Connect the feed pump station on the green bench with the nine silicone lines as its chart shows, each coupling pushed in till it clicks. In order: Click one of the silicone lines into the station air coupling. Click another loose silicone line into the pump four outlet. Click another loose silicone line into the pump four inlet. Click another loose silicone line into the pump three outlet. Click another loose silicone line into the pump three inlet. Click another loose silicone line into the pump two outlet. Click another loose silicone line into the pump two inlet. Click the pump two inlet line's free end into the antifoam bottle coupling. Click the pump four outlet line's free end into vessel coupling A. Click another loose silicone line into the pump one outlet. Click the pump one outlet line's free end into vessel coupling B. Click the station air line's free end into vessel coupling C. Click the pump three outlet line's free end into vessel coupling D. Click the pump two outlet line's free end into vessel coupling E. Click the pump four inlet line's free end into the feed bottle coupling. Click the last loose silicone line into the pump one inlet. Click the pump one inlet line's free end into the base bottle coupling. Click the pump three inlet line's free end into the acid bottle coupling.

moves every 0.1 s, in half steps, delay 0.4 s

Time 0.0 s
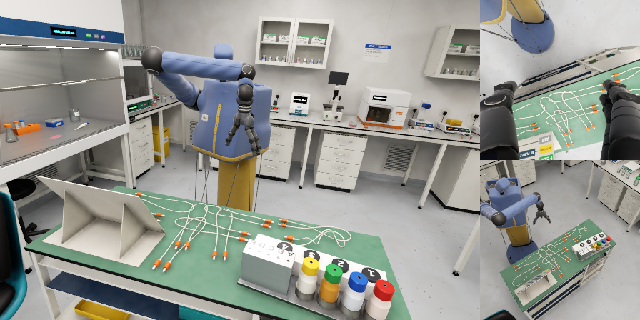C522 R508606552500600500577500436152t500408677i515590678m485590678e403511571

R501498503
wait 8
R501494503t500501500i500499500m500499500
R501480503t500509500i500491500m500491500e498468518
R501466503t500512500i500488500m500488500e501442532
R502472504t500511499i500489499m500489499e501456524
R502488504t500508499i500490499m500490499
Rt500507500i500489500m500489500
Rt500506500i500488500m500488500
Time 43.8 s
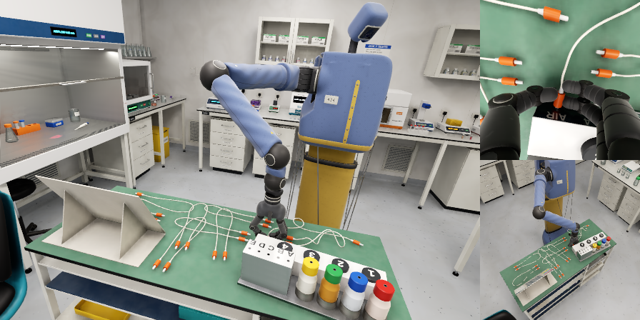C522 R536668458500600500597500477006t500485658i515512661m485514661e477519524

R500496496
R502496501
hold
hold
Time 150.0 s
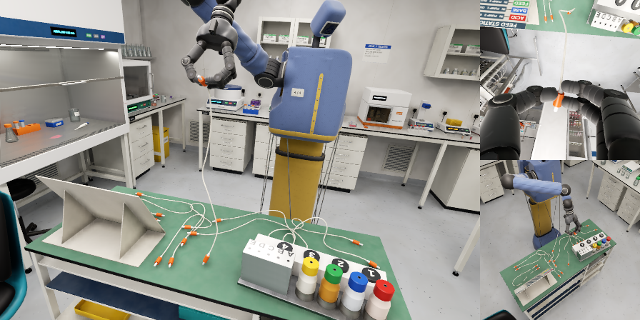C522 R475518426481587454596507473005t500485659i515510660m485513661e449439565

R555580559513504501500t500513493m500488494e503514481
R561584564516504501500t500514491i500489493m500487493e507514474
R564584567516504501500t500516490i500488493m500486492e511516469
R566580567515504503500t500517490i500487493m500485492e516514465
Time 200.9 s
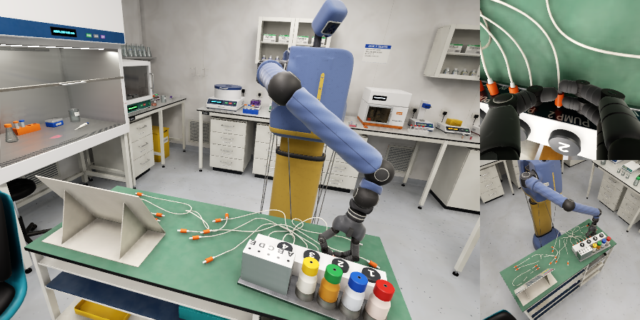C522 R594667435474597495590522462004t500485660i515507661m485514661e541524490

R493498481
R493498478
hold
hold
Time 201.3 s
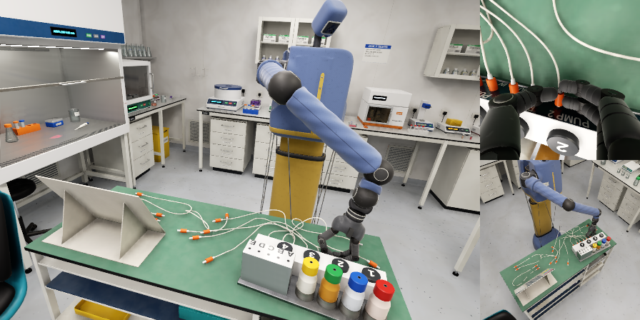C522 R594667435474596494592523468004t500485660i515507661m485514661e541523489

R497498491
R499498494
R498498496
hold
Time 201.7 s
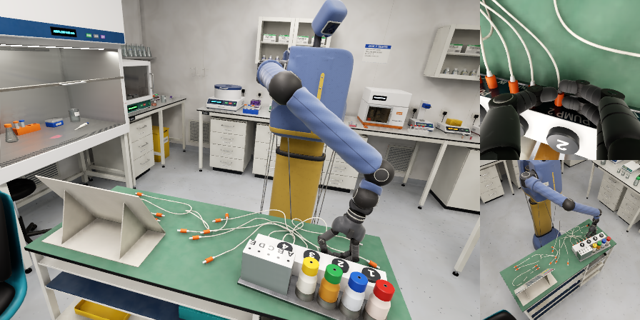C522 R593667433474596495592523468004t500485660i515507661m485514661e542524490

hold
R502498501
R501498506
R503498507
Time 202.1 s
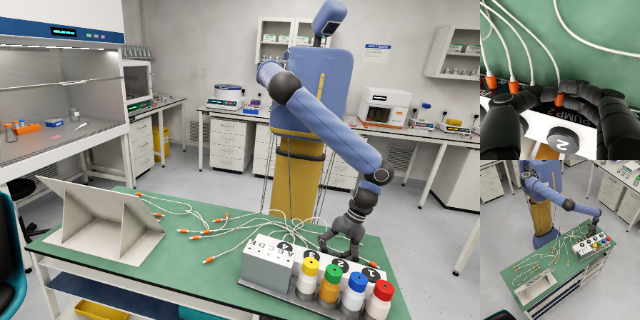C522 R593667433474596495592523468004t500485660i515507661m485514661e542523489

hold
hold
R502498504t500515490i500488492m500486493
Rt500506495i500498496m500495496
Rt500495499i500511498m500505498
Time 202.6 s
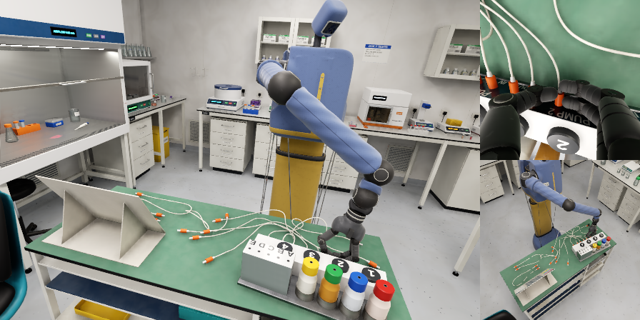C522 R593667433474596494592523468004t500485660i515507661m485514661e541523489

Rt500491499m500508499
R504490505t500490500i500514500m500509500
R507480507t500494500i500509501m500506501
R512468510i500505501m500502500e506480499
R515458514i500501500
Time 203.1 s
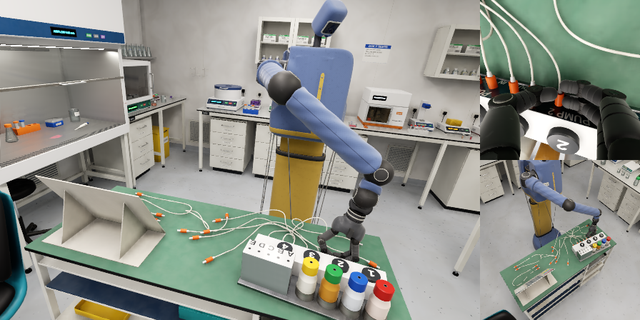C522 R593667433474596494592523468006t500484659i515510660m485515660e541523489

R518450516t500501500
R518446516
R518452516503500499500
R513460513
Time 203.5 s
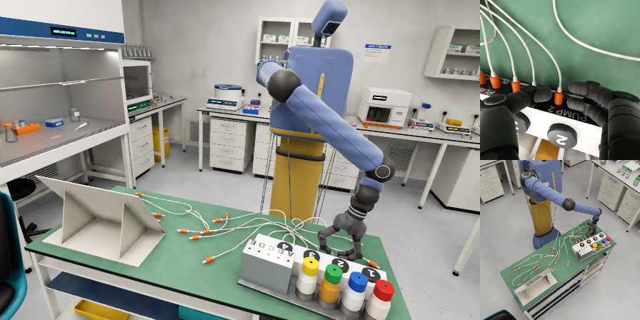C522 R594664434474596494592523468025t500475659i515522660m485523660e541520489

R509474508
hold
hold
hold
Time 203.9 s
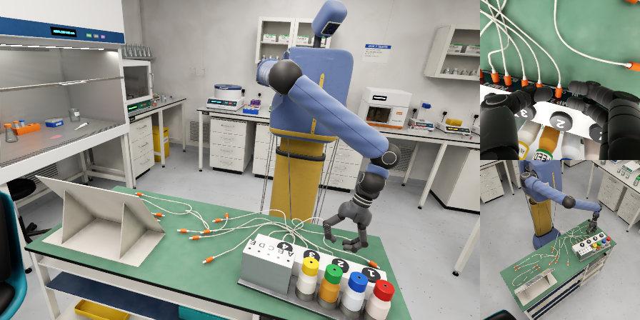C522 R598653438475597494592522468024t500476658i515523660m485523660e541513490

R486498510500504500500e490494501
R467498522498508499500e466494502
R437496538498514496500e426496504
R413496553499520494500
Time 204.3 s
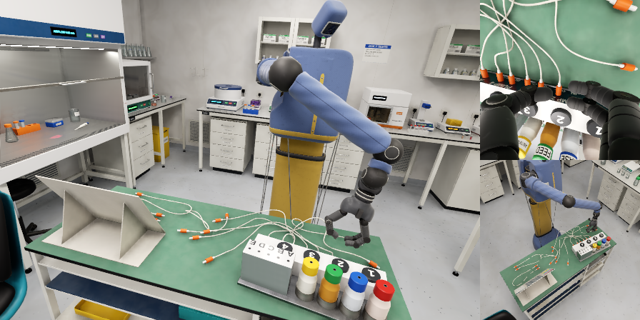C522 R599650439475597495592523468024t500476658i515523660m485523660e541512490

R394496560499524494500
R389498564500526493500e370500523
R390498562502526494500e371498531
R389498557500526496500e371500538
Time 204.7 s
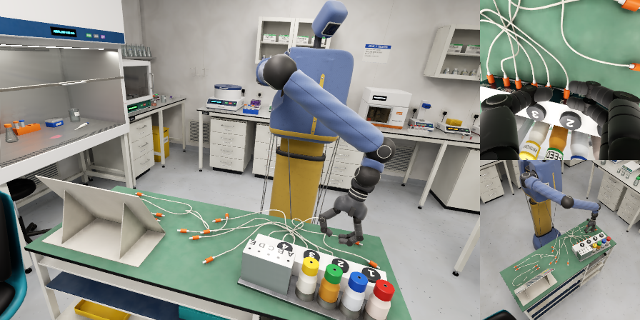C522 R595650441475597495591522464024t500476658i515523660m485523660e532510490

R387500553499526494500e374504544
R387498546499526494500e376502551
R381496540500526496500e379500558
R380498534500526496500e382502564
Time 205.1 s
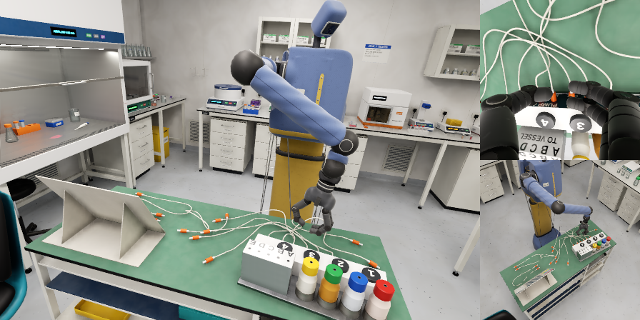C522 R572650454479598498584517448024t500476658i515523660m485523660e504508496

R380498527499526494500e389504569
R379498522499528494500e389502576
R378498516499526494500e397504578
R376498515499526494500e401506583
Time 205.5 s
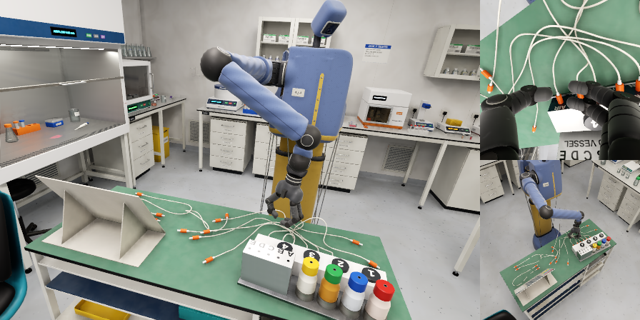C522 R544650466484599501571512431024t500476658i515523660m485523660e476508507

R378498512499526494500e411508583
R376496510498526496500e422506580
R374496507498526496500e429502580
R375498505496526495500e433508581
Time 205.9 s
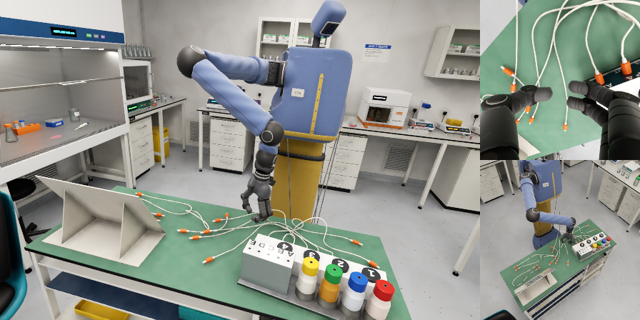C522 R516650472489599502556508418024t500476658i515523660m485523660e452508523

R377496502496526495500e441512576
R375496502496526495500e448510573
R380498501496526495500e458510565
R390496500496524495500
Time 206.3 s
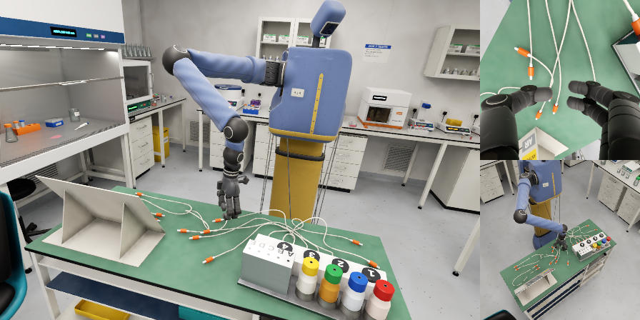C522 R489650474493600503540505408024t500476658i515523660m485523660e435508541

R421498501498518496500
R450496501498512499500
R478498500
hold
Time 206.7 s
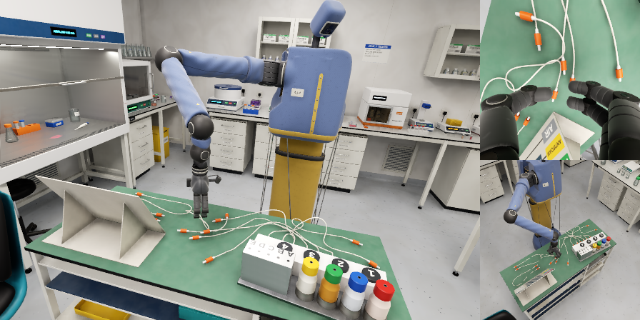C522 R465650474498600501524502403024t500476658i515523660m485523660e423509558

hold
R503496502
hold
hold
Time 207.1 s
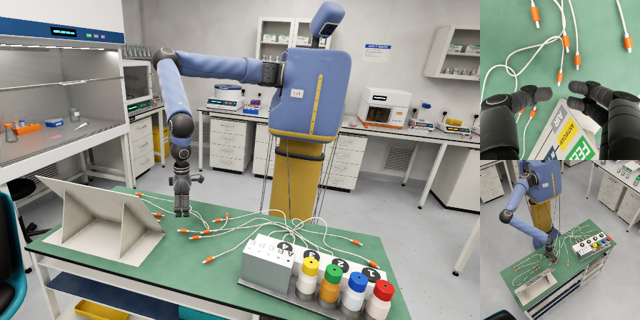C522 R449651474500600500512500401024t500476658i515523660m485523660e419511564

hold
R506496502
hold
hold
hold
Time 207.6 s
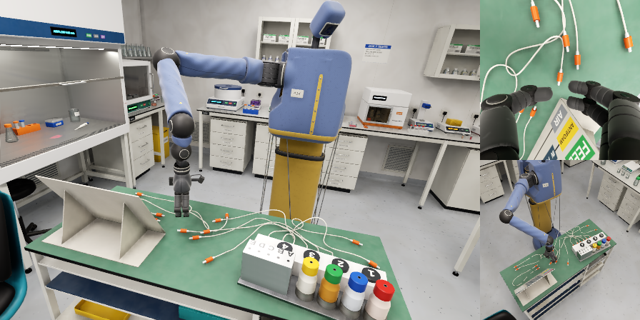C522 R449651474500600500512500401024t500476658i515523660m485523660e419511565

R505524503494498501500
R507550504488496500500
R508564505487496499500e485560523
R509560504486496500500e485564523
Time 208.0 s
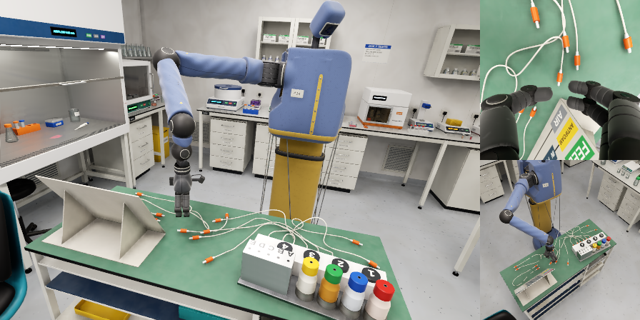C522 R450650474500600500512500401024t500476658i515523660m485523660e419511564

R511562505486496500500
R508558505486496500500
R507546504
R505532503
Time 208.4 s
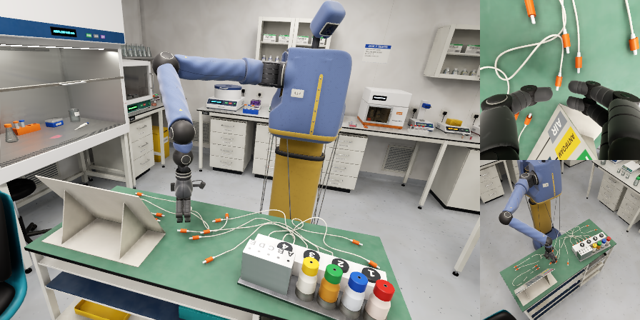C522 R450659475500600494514494401024t500476658i515523660m485523660e417517567

R504518500
R503508502
R503502507e500500500
R502500511
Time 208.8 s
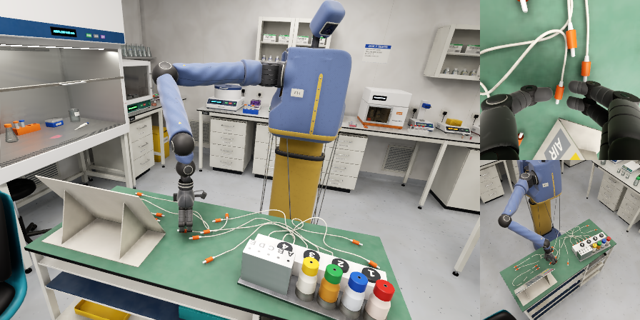C522 R451671475500599487516487402024t500476658i515523660m485523660e416527570

R502498511
R501496513503500499500
R501496513507500500500
R503498509512500500500
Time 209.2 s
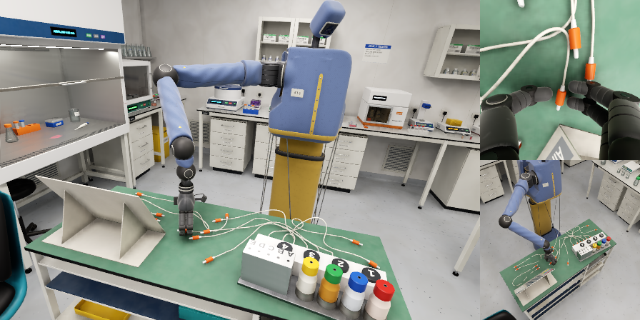C522 R452676476500599486517486402024t500476658i515523660m485523660e416528570

R505502508516500501500
R504502505516500501500
R502500501513500501500
R503498499509500501500
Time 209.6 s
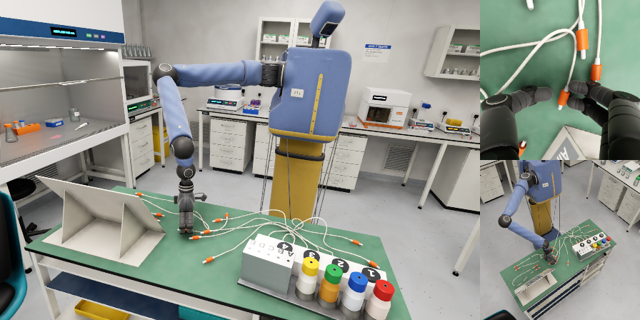C522 R451676478500599488516488402024t500476658i515523660m485523660e416528571

R503498499
R503500502
hold
hold
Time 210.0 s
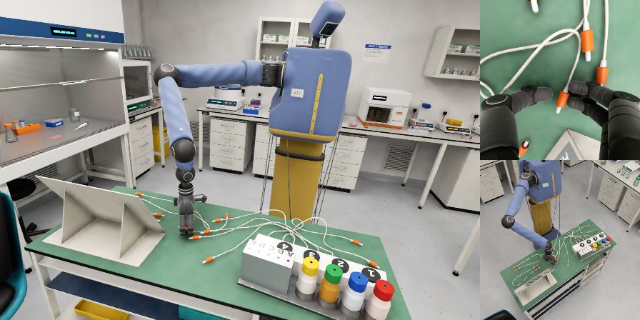C522 R452677479500600498517498401024t500476658i515523660m485523660e419528564

R503500499500518500500t500504500i500496500m500496500
R504500498500532500500i500495500m500495500
R503500499500524500500t500504500
Rt500503500i500495500m500496500
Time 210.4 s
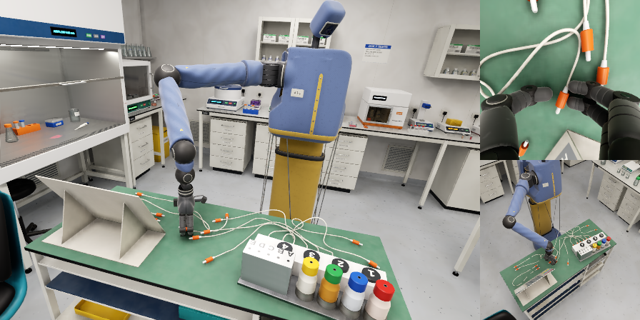C522 R452677479500600500517500401024t500476658i515523660m485523660e420528562

Ri500495500m500496500
Rt500503500m500496500
Rt500503501i500495501m500496501
Rt500498500i500495500m500501500
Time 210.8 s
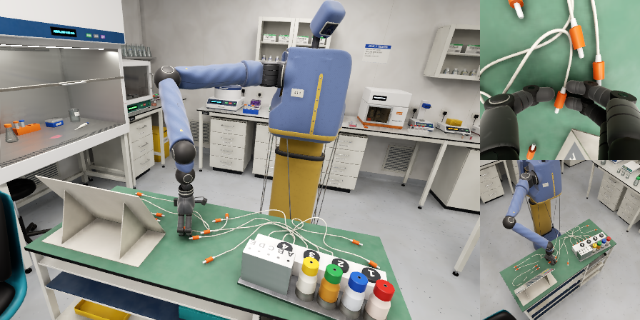C522 R452677479500600500502500400016t500480658i515518660m485518659e420530563

Rt500502499i500498499m500498499
R503500502t500509495i500493496m500493496
R503492502t500515492i500490494m500488494e502494497
R503482502t500516491i500488493m500487494
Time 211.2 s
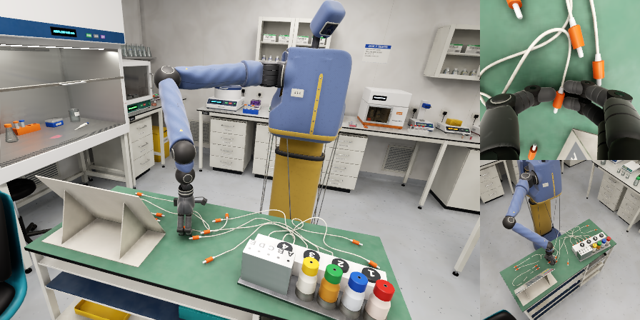C522 R452677479500600500501500400010t500482658i515514660m485515660e420530563

R502470501t500513493i500489495m500488495
R502464504t500510495i500492496m500491496
R503458502
R502462501i500491496m500490496
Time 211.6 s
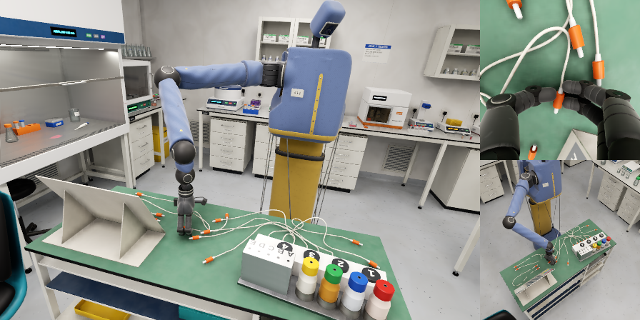C522 R452677479500600500501500400007t500484658i515512659m485514659e420529563

R502476501t500511494
hold
hold
hold
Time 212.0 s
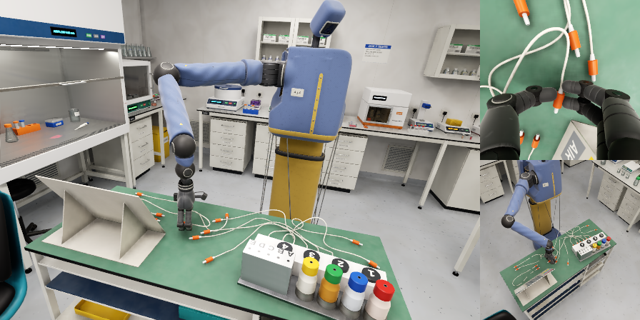C522 R452670479500600500501500400006t500484658i515512660m485514660e419525565

R502482501
R501464503500496500500e498480503
R498436511499484502500
R491416521496472502500
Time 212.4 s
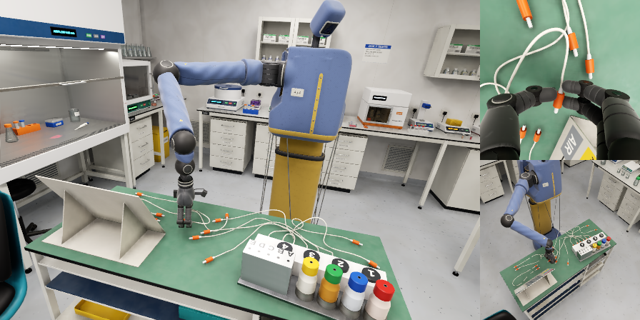C522 R452667479500600500501500400006t500484658i515512660m485514660e418524565

R484404528496464502500t500512494i500490495m500489495
R480404535497460501500t500513493i500489494m500488494e477446557
R480402535497458501500t500515491i500487493m500487493
R480402535496460502500t500516490m500486492
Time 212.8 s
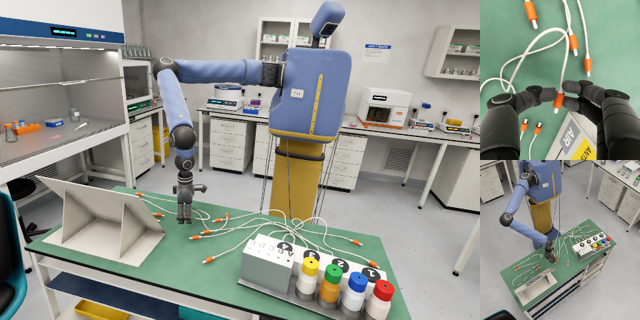C522 R451661479500600500506500400006t500484658i515512660m485514660e417520567

R479402532496460502500
R478400531498460503500m500486493e486462558
R479400529498460503500e489458557
R480400527496460502500e491464558
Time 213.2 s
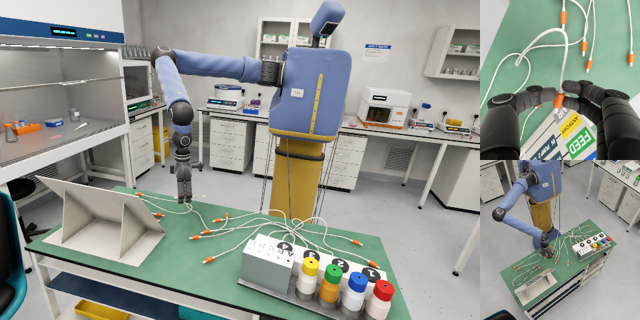C522 R448643485500600496531496405006t500484658i515512660m485514660e412508581

R480400527496460502500e492474557
R480396523497460505500e493474555
R479398522497460505500e495476552
R480400520498462503500e497478546
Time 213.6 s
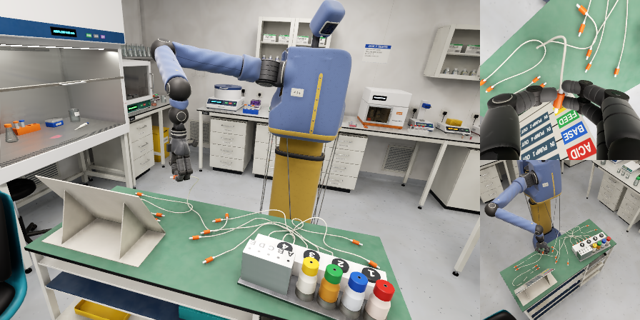C522 R442620492499600492561494421006t500485658i515512660m485514660e408499596

R480398520496462502500e497480548
R481396519495462504500e498480547
R484396518495462504500e500482540
R489396514495462504500e502482530
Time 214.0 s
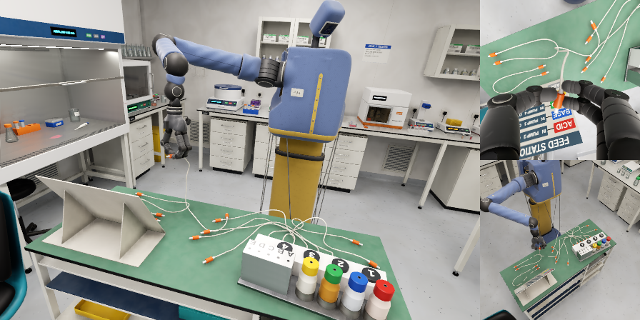C522 R437598497500599488582493443006t500485658i515512660m485514660e407493609

R493394507495462504500e505474522
R498394499494462506500e509460515
R503394495494462506500e514448511
R504394498494462506500e516446513
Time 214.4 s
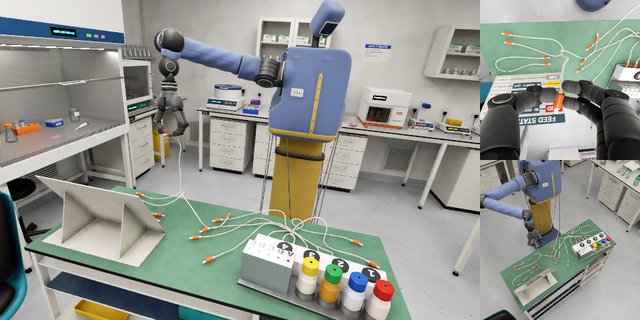C522 R432577501502599484595493469006t500485658i515512660m485514660e406489620

R502390497494460506500e518442516
R501394498492462505500e519442515
R504398498491464506500e519446515
R501406498491466506500e518454512
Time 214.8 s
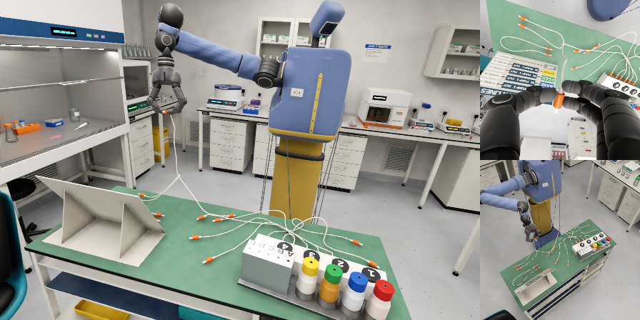C522 R431555502504598480600496497006t500485658i515512660m485514660e408481624

R503420499494472506500e518460509
R504430498495478504500e516466505
R504442498e515468503
R503454499500496500500e514470500
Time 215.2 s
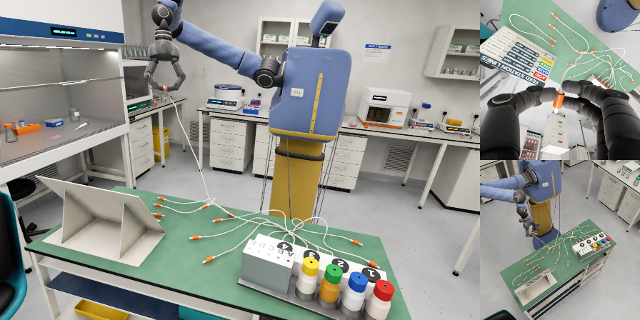C522 R431532501506597475596500526006t500485658i515512660m485514660e413468628

R504468500500498500500e510480499
R504478500e506490499
Re501498498
hold
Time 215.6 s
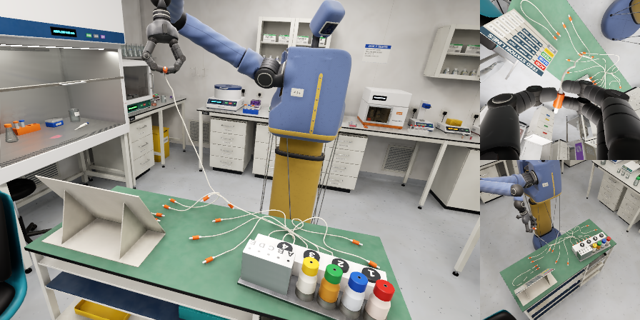C522 R431518500508596472591504542006t500485658i515512660m485514660e417459629

hold
R503496502
hold
hold
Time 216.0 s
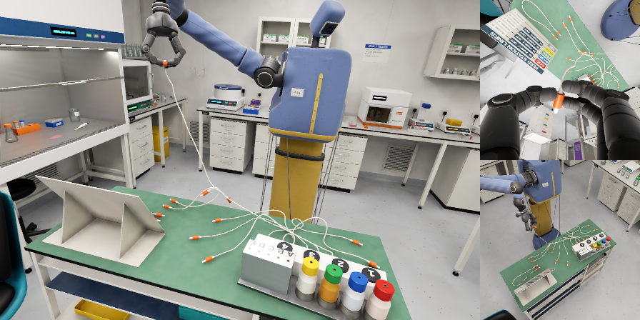C522 R431513500509596472590504542006t500485658i515512660m485514660e419455629

hold
hold
hold
hold
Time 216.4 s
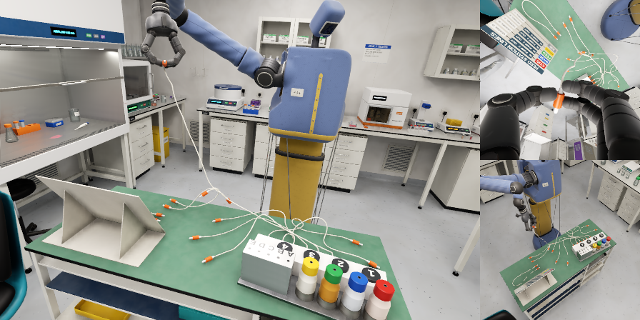C522 R430513500509596472590504542006t500485658i515512660m485514660e419455629

hold
hold
hold
hold
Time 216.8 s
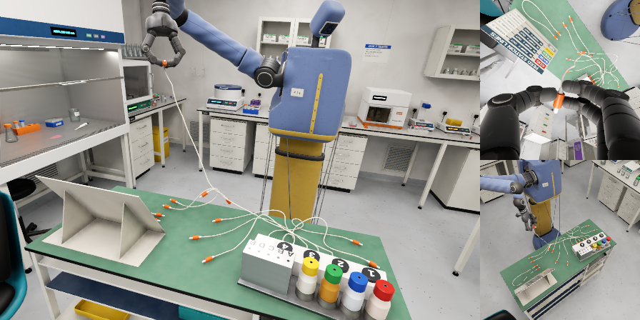C522 R431513500509596472590504542006t500485658i515512660m485514660e419455629

hold
hold
hold
hold
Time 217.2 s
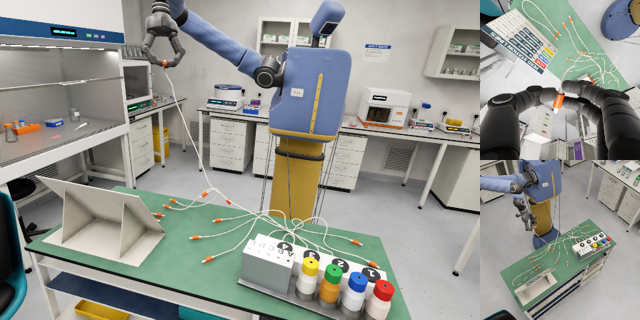C522 R430513500509596472590504542006t500485658i515512660m485514660e419455629

hold
hold
hold
hold
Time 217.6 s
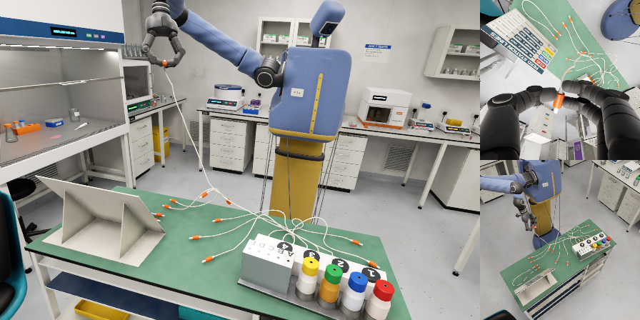C522 R431513500509596472590504542006t500485658i515512660m485514660e419455629

R494506506
R478520512500504500500
R455540518503520495500
R436556525504534491500e480544520
